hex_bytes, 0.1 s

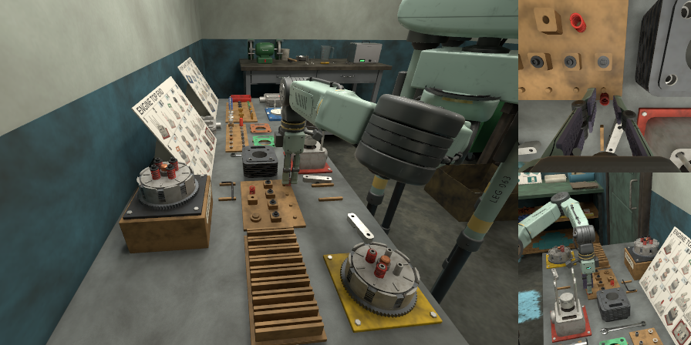R 92 387 639, 0 100 0, -10 0 100, 28. Base. Camera 431, 0 51 86, 100 -1 0

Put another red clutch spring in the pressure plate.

8008008007F6809800EA7800800800
